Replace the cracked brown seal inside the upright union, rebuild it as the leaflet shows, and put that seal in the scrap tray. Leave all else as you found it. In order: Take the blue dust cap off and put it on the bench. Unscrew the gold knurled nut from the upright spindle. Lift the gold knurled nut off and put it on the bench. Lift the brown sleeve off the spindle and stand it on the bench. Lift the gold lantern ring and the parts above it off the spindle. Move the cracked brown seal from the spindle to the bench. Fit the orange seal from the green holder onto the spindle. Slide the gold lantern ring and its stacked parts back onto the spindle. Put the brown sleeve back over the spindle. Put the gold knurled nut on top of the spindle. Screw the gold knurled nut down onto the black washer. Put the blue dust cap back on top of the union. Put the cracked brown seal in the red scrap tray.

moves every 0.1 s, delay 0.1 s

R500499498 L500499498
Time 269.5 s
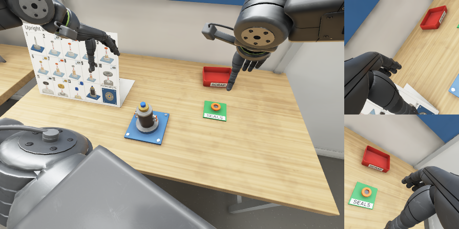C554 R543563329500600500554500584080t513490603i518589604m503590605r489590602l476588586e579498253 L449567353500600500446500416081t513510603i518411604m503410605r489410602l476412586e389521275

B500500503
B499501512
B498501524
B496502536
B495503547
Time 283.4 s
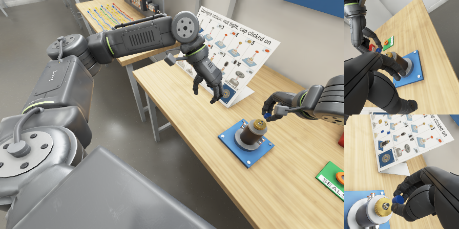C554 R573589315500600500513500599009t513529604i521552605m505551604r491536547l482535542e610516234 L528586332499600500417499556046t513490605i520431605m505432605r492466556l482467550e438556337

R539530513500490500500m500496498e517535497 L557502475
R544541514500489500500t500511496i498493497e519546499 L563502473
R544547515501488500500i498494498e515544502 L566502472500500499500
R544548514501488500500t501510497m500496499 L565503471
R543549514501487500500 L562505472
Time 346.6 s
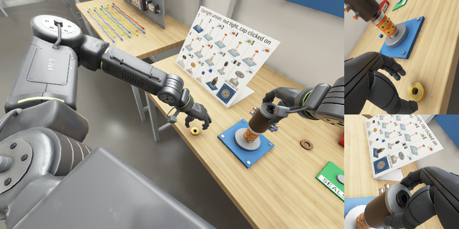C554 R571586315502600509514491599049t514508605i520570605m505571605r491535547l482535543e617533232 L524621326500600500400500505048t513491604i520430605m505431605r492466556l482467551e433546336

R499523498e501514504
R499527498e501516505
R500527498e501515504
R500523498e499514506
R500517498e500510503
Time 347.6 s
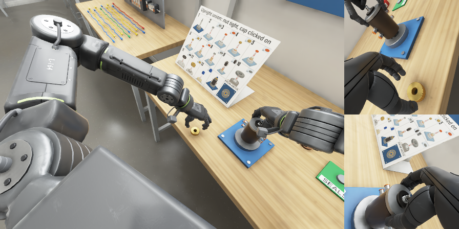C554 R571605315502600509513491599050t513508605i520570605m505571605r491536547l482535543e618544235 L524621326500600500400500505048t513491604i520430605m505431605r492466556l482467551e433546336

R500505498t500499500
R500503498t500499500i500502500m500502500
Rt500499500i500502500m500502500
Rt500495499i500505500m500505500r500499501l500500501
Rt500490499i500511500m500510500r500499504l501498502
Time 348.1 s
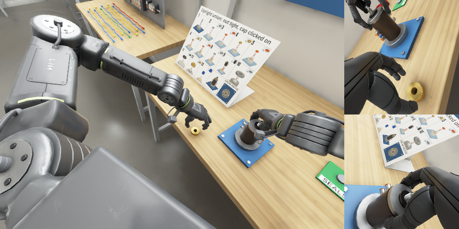C554 R571607315502600509513491599056t512505605i520574606m505574605r491536547l482535543e619546235 L524621326500600500400500505048t513491604i520430605m505431605r492466556l482467551e433546336

R499498499t500490499m500511500r500499503l500498504
R499491499t500494500m500507500r500499506l500499503
R499482499i500500499m500501500l500500502
R500468499i500498500m500498500l500500501e499481497
R502458499t500506501i500498500m500497500r500500502l501500503e499474494
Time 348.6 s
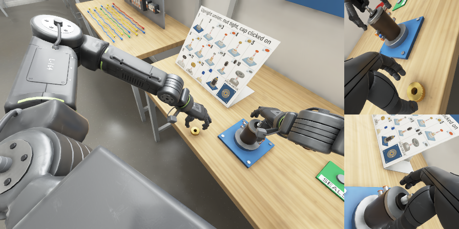C554 R571604315502600509513491599076t512495604i520583605m505584605r492534554l482533547e619545235 L524621326500600500400500505048t513491604i520430605m505431605r492466556l482467551e433546336

R510457502500499500500t500511500i500493500m500492500
R520468506499498500500t500513500i500488500m500487500
R531493511498493500500t500511500i500488500m500488500l500500501
R538517514497489500500t500512500i500488500m500488500
R542535516496487500500t500511500i500488500m500488500
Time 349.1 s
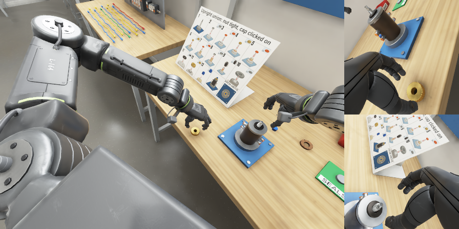C554 R579594318501600507507493599045t512511605i520569605m505569605r492534555l482533550e620538230 L524622326500600500400500505048t513491604i520430605m505431605r492466556l482467551e434546336

R544543516496488500500t501505500i500498500m500498500
R544546516497489500500t501517496i499493498m500493498r500500498l500500499e500520507
R543546515498489500500t500501500i500497500m500497500r500500501l500500501e498518511
R540544514498490500500t500507498i500493499m500494499r500500499l501500500e497520512
R537540513498491500500t502518494i499488498m500489497r500500498l500500498
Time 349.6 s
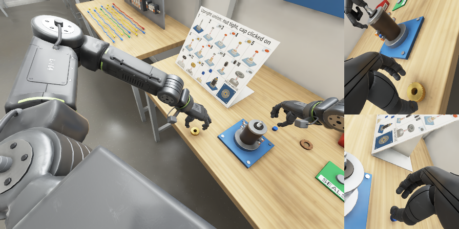C554 R596610324500600502491498600024t513523603i519560605m505560604r492534555l482533550e620545231 L524621326500600500400500505048t513491604i520430605m505431605r492466556l482467551e433546336

R529532510499493499500t500501500i500499500m500499500r500500501l501500500
R521522507499495499500t499491502i501504501m500503501r500500501l500500501
R511512503500497499500m500506503
Rm500503501
Rt500497501
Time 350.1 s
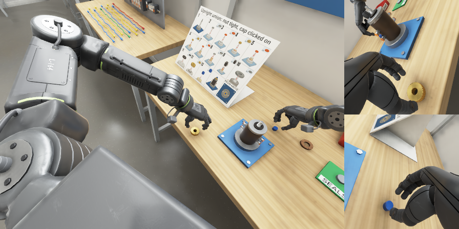C554 R606621328500600500482500598025t512521604i520559605m505559605r492534555l482533550e618552235 L524621326500600500400500505048t513491604i520430605m505431605r492466556l482467551e433546336

R499500499500500500500
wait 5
L500500498
hold
R500499499
hold
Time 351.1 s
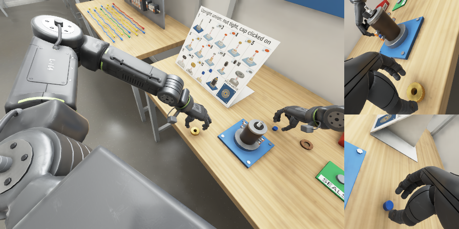C554 R606621328500600500482500598028t512519605i520559605m505560605r492534555l482533550e619553236 L524621326500600500400500505048t513491604i520430605m505431605r492466556l482467551e433546336

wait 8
R499507499t500503500 L500507499t500499500
R499515500t501508499i499497500m500498500r500500499l500500499 L500515499t500494500i500503500m500503500r500500499l500500499
R499521500t500506500i500496500m500496500r500500501l501500500 L500520499t500498500i500502500m500502500
R499519500t500505500i500496500m500496500r500500501l501500500 L500519499t500497500
R499513499t500503500i500496500m500496500l500500501 L500514499t500493499i500504499m500504499r500500499l500500499
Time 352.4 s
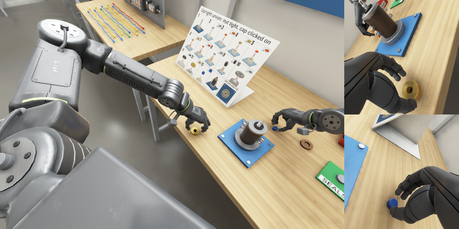C554 R606626329500600500482500598019t513525604i520556605m505557605r492534555l482533550e618555237 L524626326500600500400500505043t513488605i519432605m505433605r492466555l482467550e434548336

Rt500504500i500496500m500496500 L500508499t500496500i500505500m500505500r500500501l501500500
Rt500504500i500495500m500496500 Lt500496500i500505500r500500501
Rt500499500i500501500m500495500r500500499 Lt500502500i500504500m500504500l500500501
Rt500501500i500499500m500499500 Li500505500m500505500
Rt501506498i499497499m500499499l500500499 L500500499
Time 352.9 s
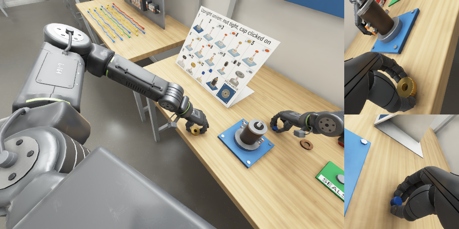C554 R606629329500600500482500598014t513526605i520553605m505552606r492534556l482533551e618557237 L524629326500600500400500505034t513485604i520439605m505439605r492466556l482467550e435551337

Rt501511497i499495499m500498499r500500497l501500498 Li500504500m500504500
Rt500507498i499497499m500499499 Li501500500m500505500
Rm500498499l501500498 Lt500495500i500501500m500501500r500500499
Rt501507498i499495499m500497499r500500498l500500498 Lt501489499i500504499m500503499r500500498l500500498
Rt501508498r500500498l500500498 Lt501483497i499507498m500505497r500500497l501500498
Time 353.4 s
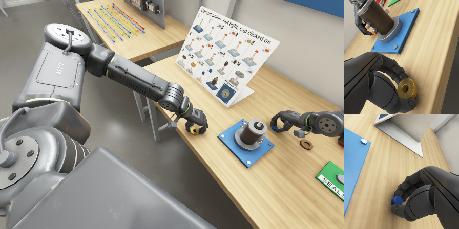C554 R606629329500600500482500598012t512528604i520553605m505553605r492534553l483533548e618557237 L524629326500600500400500505032t513486604i520441605m505442605r492466555l482467550e435551337

Rr500500498l500500498 Lt501485497
Rr500500498l500500498 L500498499t501484497i499508499m500508498r500500498l501500498
Rr500500498 L500496499t500490498i499506499m500506499r500500498
Rm500496498r500500498l500501498 L499490499r500500498l500500498
L499482499r500500498l500500498
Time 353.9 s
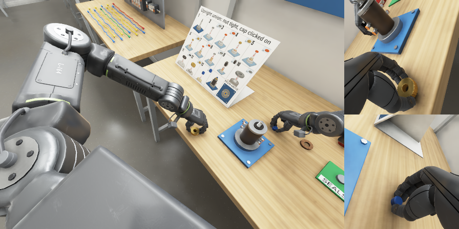C554 R606629329500600500482500598011t512529604i520553606m505553605r492534550l482533545e618557237 L524629326500600500400500505030t513484604i520442605m505442605r492466552l483467547e435551337

L499477498t501489498m500505498r500500498
Ri500495498m500497499r500501499l500501499 L500474498
L500479498t501486498i500506499m500506498r500499498l500499498
L500486499t501485497i499507498
Lt501484497m500507498r500499498
